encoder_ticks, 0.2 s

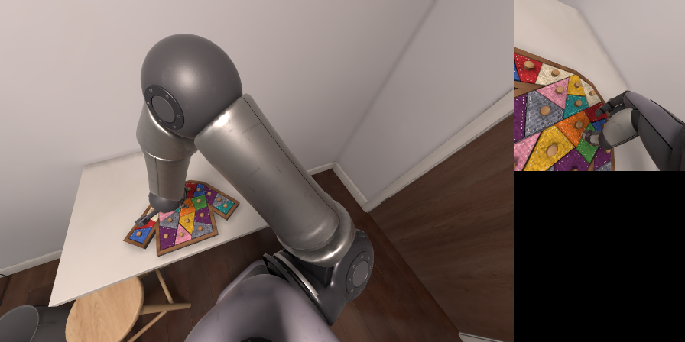R joints 140 -9 27 119 77 32 -48, 455 -12 69, -5 -2 -100, 98 -21 -5, 19, tips 13 18 105, 12 61 105, 6 37 57, -8 34 52. Torso joints 720. Base. Head -40 55. Camera 105 -46 602, 43 -36 -82, -64 -77 0
3641,1948,2351,3397,2920,2407,1506,19,13,18,105,12,61,105,6,37,57,-8,34,52,720,0,0,2048,1592,2679

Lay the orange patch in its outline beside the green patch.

3664,2074,2407,3333,3220,2472,1042,26,13,13,104,13,66,105,6,36,61,-8,34,55,720,0,0,2048,1594,2678
